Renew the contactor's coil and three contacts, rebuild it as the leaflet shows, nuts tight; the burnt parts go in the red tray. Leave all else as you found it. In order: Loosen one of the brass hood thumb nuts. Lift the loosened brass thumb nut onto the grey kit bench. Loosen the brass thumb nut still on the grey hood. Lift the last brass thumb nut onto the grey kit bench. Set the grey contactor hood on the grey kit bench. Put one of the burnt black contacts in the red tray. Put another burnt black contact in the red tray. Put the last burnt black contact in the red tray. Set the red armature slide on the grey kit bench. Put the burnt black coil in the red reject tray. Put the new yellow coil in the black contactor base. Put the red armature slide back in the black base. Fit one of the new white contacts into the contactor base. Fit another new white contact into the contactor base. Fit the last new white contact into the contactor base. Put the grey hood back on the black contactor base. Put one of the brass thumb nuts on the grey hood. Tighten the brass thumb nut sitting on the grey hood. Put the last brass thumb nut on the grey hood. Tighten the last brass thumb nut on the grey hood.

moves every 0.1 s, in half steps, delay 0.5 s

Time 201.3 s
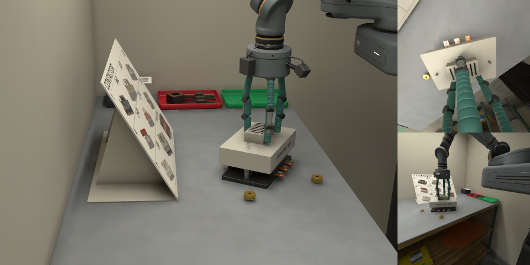C521 R541619566500600500492500600068e563497593

R500480500
R500466500
R500460500
R500466500
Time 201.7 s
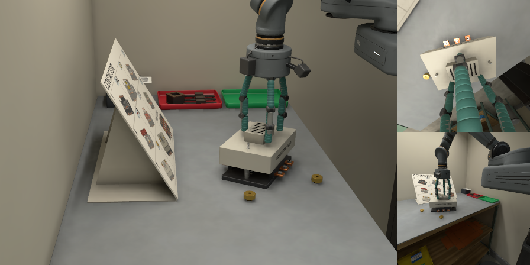C521 R541619566500600500492500600082e563497593

hold
R500498500
hold
hold
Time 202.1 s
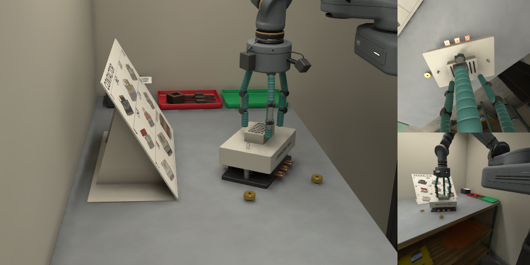C521 R541615566500600500492500600082e564494594

R500484496500498500460
R498470488500490500460
R489472462500468500460
R483482434500444500460
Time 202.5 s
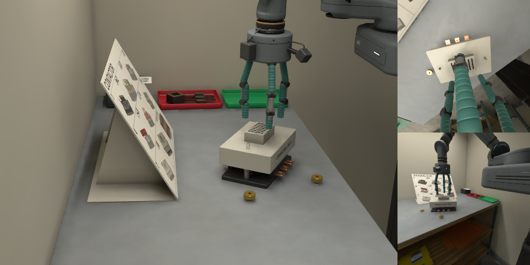C521 R541610566500600500492500600082e565491596

R478492414500428500466
R476498404500422500500
R474502402500418500500
R474510404500416502500
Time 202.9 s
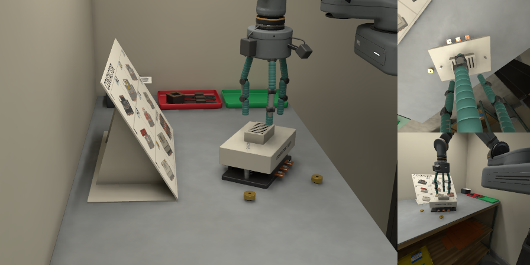C521 R541607565500600500489500599077e566490596

R476526410498418502500
R481544424498418500500
R487568456498418500500
R494588486498420502500
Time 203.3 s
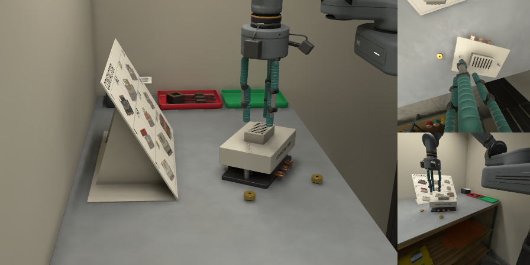C521 R536604548500600500443500582043e564494585

R498586500498428502500e490558490
R500576502498438502500e492554494
R500560502498456502500e494536492
R500544500498472500500
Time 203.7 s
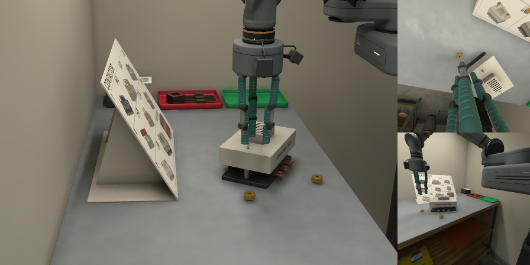C521 R531610529501600501406501534036e560506570

R500522500498488500500
hold
hold
R500500500500500500500
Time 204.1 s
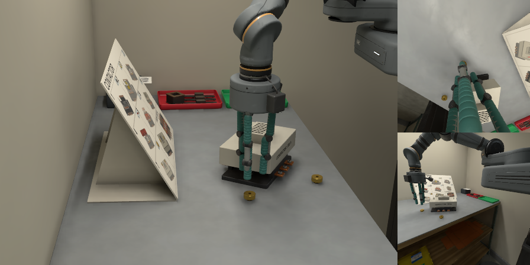C521 R530627527500600501402500480036e557519565

hold
R500502500
R500508502
R500518502
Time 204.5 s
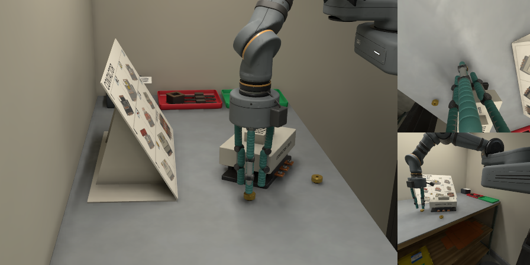C521 R530633527500600500405500468036e556522564

R498528500
R498530500
R500518500
hold
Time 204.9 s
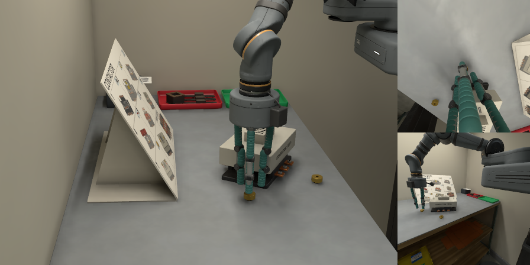C521 R530633527500600500405500468036e556522564

R500500500
hold
hold
hold
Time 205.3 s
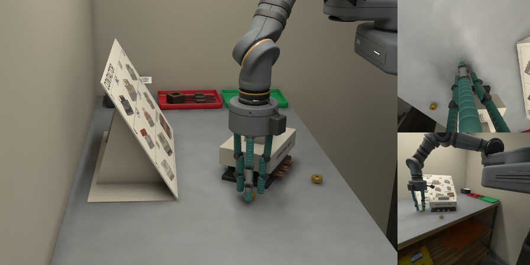C521 R530639527500600500405500468036e555526563

R500500500500500500481
hold
hold
hold
hold
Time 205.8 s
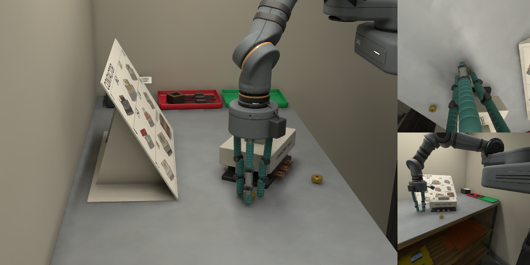C521 R530639527500600500405500468036e555526563

hold
R500500500500500500492
hold
R500488500500494500500
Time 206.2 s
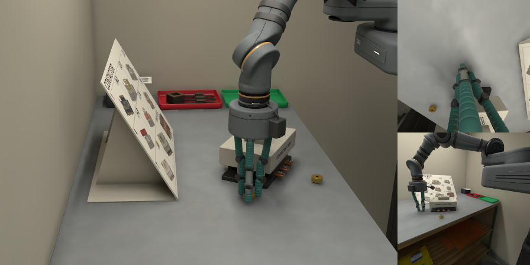C521 R530639527500600500405500468024e555526563

R500468500500486500500
R500444502500468500500
R502422508500442500500
R500404514500420500500
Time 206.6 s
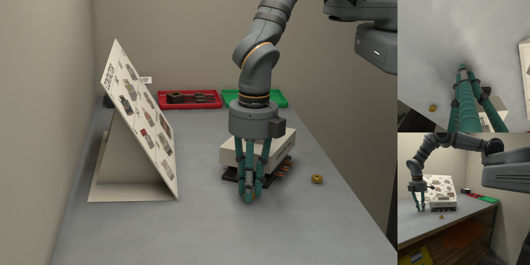C521 R530639527500600500405500468024e555526563

R500396524502408500500
R501400540502406500500
R501408556502406498500
R501432572502408498500
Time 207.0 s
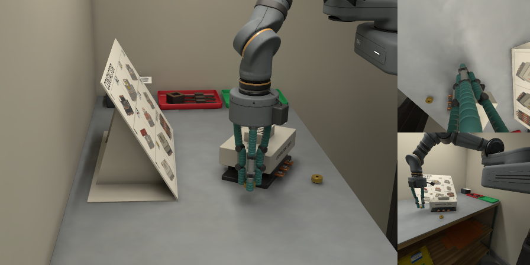C521 R530631527500600500413500451023e556521565

R502468582502416498500
R501504568502434500500
R501528538500456500500
R500532512502474500500
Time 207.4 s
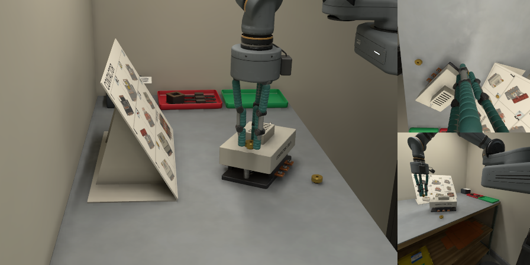C521 R530609534499600499462499407023e559505573

hold
R498502500500498500500
hold
hold
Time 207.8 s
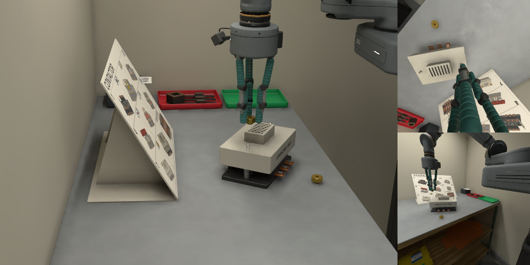C521 R530604549500600499517499401023e561496586

R498514500
R498528500
R498534500
R500532502
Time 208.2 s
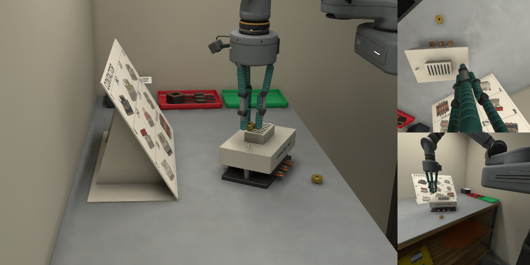C521 R530607549500600500525500403023e560498586

R500526502
R500518500
R500516500
R500516500
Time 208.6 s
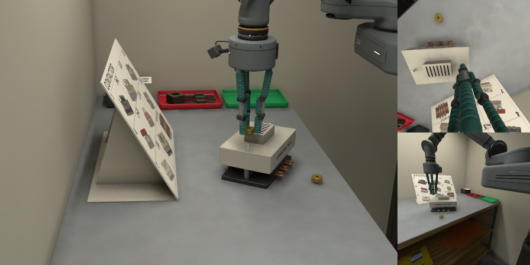C521 R530611550500600500525500403023e559499585

hold
R500502500
hold
hold
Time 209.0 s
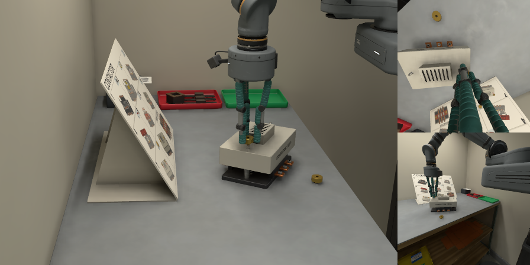C521 R530616550500600500525500403024e558502584

R498500500500524500500e502504506
R500500500500552500500
R500500500500582500500
R500500502500604500500
R500500502500614500500
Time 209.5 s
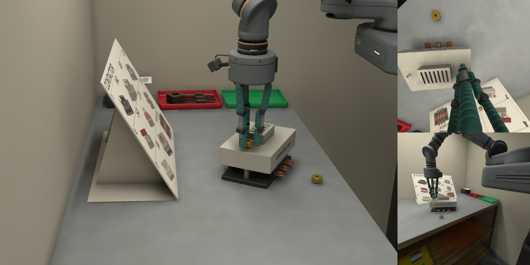C521 R530618550500600500525500403023e557504583

R500500502500618500500
R500500502500618500500
R500502502500618500500
R500502502500618500500
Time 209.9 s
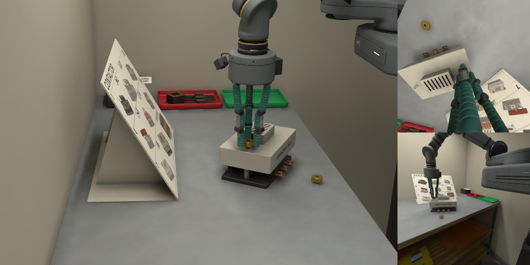C521 R530618550500600500489500401023e558504583

R500502502500618498500
R500502502500620498500e498506504
R500502502500618500500
R500502502500618500500
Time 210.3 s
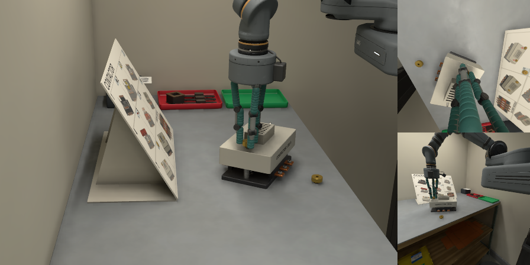C521 R530618550499600500417499444023e558504583

R500502502500618500500
R502502502500618500500
R502502502500618500500
R502502502500618500500
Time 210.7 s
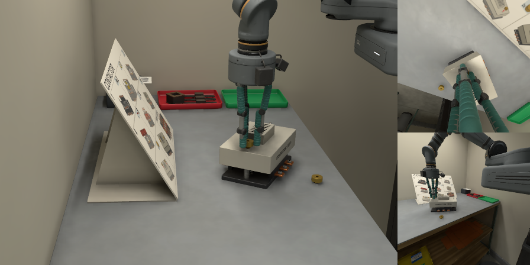C521 R530618549500600500404500529023e558504583

R502502502500618498500
R502502502500618498500
R502502502500618500500e502504506
R502502502500620500500
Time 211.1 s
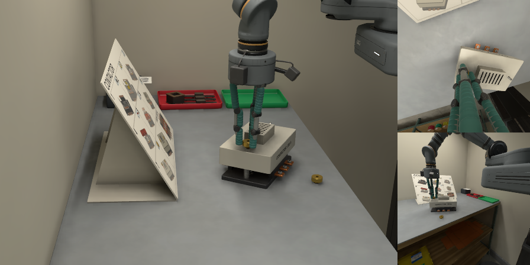C521 R530618550500600500462500592023e558504583

R502502502500618500500
R502502500500618500500
R502502500500618498500
R500502500500618498500
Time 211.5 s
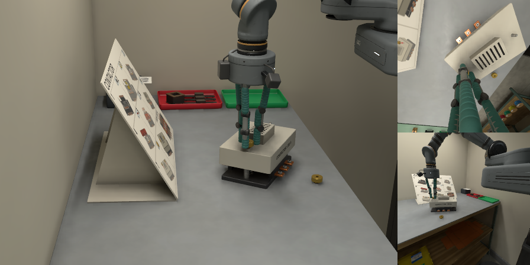C521 R530618550500600500547500588023e557503583

R500502500500610500500
R500502500500570500500
hold
R500502500500504500500
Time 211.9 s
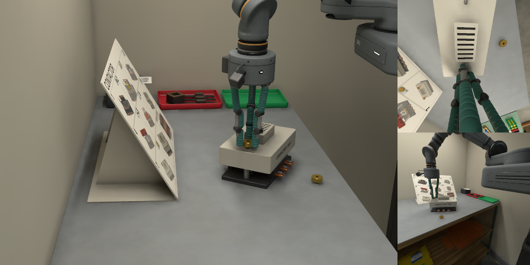C521 R530618550500600500598500520023e557504583

hold
hold
R500502500500484500510
R500502500500462500508
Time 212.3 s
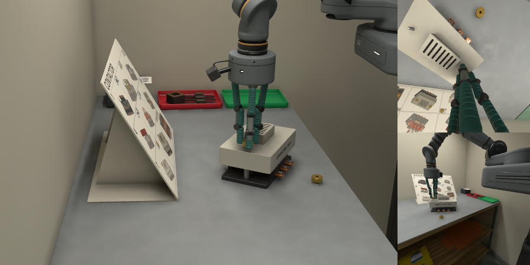C521 R530618550500600500586500449023e557503583

R500500500500428500500
R500498500500398500500
R500500498500382500500
R500500498500380500500
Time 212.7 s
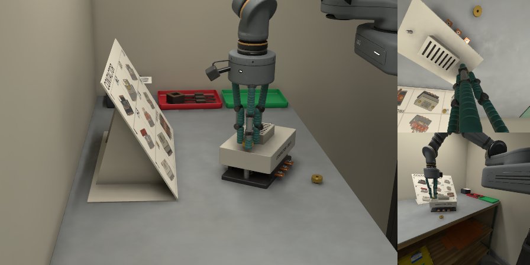C521 R530618550500600500585500447023e557503583

R500500500500380500500
R500500500500380500500
R500500500500380500500
R500500500500380500500e502506506
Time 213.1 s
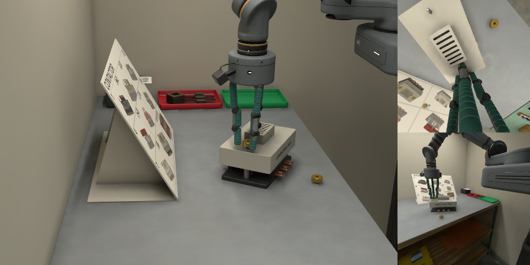C521 R530618550500600500600500494032e557503583

R500500500500380500500
R500500502500382498500
R500500500500380498500
R500500498500382500500
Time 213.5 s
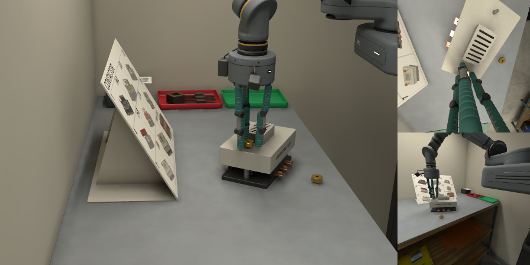C521 R530618550500600500567500574032e557503582

R500500500500380500500
R500500500500380500500
R500500500500380500500
R500500500500382500500
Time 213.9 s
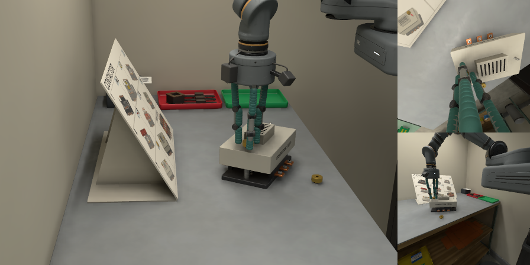C521 R530618550500600501483499599032e558504583

R500500500500382500500
R500500500500380500500
R500500500500380500500
R500500500500380500500
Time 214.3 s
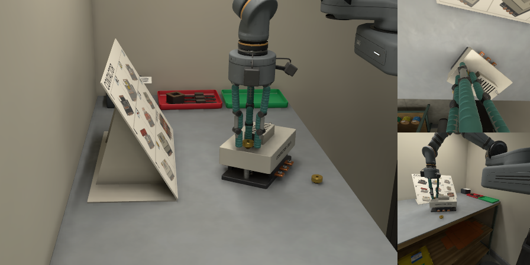C521 R530618550500600500412499548032e558504583

R500500500500382500500
R500500500500382500500
R500500500500380500500
R500500500500390500500
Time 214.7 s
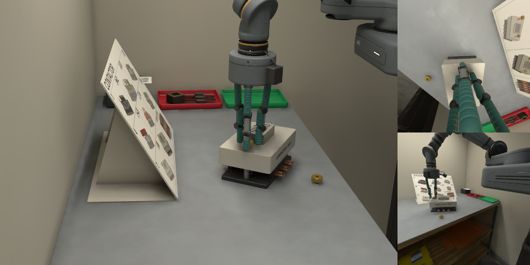C521 R530618550500600500407500462032e558504583

R500500500500430500500
R500500500500474500500
hold
hold
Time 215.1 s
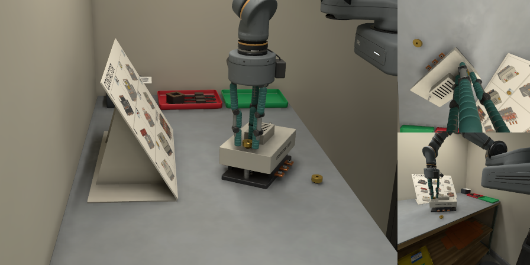C521 R530618550500600500472500404032e557504583

R500500500500518500485e502504506
R498500500500538500500
R500500500500572500500
R500502500500602500500
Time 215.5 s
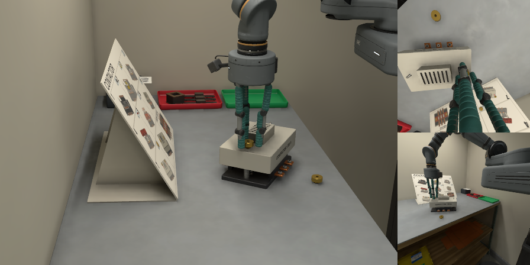C521 R530618550500600500525500403032e557504583

R500502502502616500500
R500500502502620500492
R500502502500620500500
R500502502500620500500
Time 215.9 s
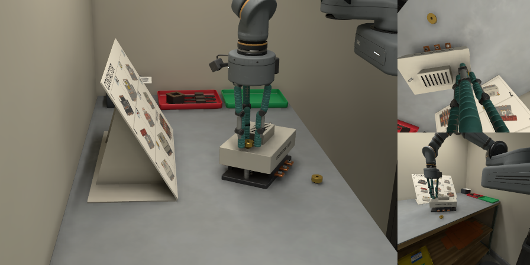C521 R530618550500600500512500401025e557504584

R500502502500620498500
R500502502500620498500e498506504
R500502502500620500500
R500502502500620500500
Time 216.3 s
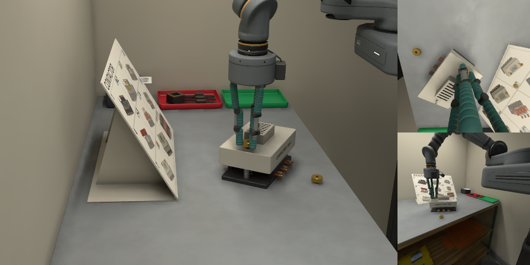C521 R530618549500600500436500423024e558504583

R500502502500620498500
R502502502500620498500
R502502502500620498500
R502502502500620498500
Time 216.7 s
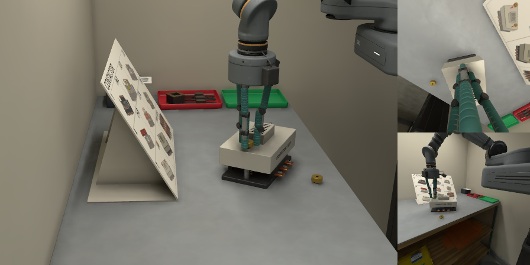C521 R530618549500600500400500502024e558504583

R502502502500620498500
R502502502500620498500
R502502500500620498500e500502504
R502502500500622498500
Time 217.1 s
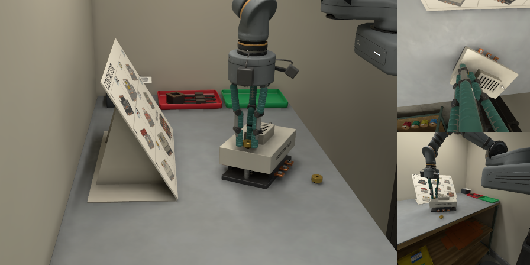C521 R530618550500600500439500580024e557504583

R500502500500620500500
R500502500500620500500
R500502500500620498500
R500502500500620498500
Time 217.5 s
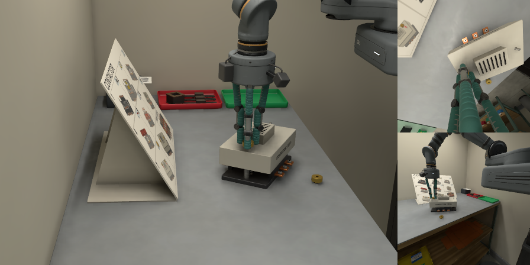C521 R530618550500600500524500597024e557504583

R500502500500620500500
R500502500500610500500e502506506
R500502500500570500500
R500502500500526500500
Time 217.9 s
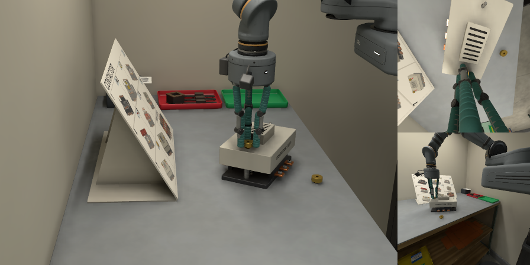C521 R530619550500600500591500542024e557504583

hold
hold
R500502500500482500510
R500502500500462500508
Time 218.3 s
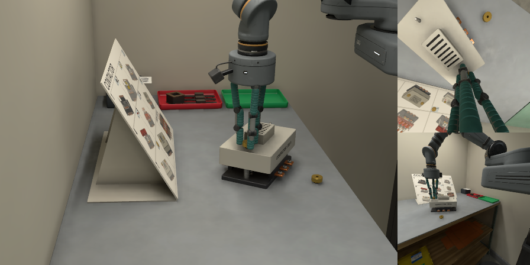C521 R530619550500600500590500457024e557504583

R500502500500428500500
R498500500500396500500
R500498500500382500500
R500498500498380500500
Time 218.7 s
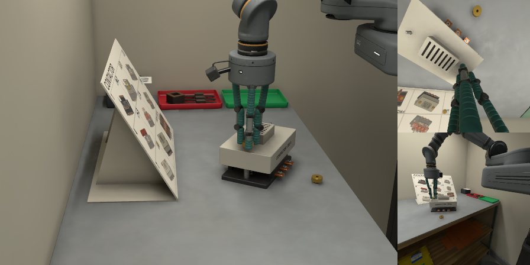C521 R530619550500600500584500446024e557504583

R500500500498380500500
R498500500500382500500
R500500498500382500500
R500500498500380500500
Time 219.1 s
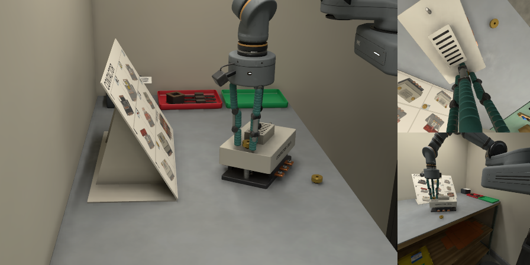C521 R530619550500600500600500494032e557504583

R500500500500380500500
R500500502500380500500
R500500502500382500500
R500500500500380500500
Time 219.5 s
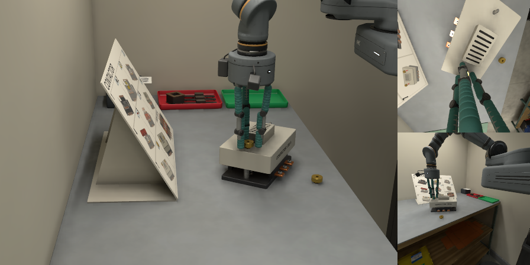C521 R530619550500600500567500574032e557504583

R500500500500380500500
R500500500500382500500
R498500500500380500500
R498500500500380500500
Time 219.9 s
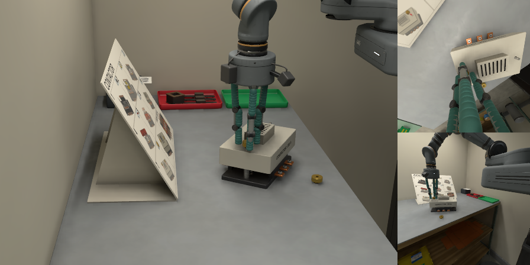C521 R530619550500600500484500599032e557504583

R500500500500382500500
R500500500500380500500
R500500500500380500500e500506504
R500500500500380500500
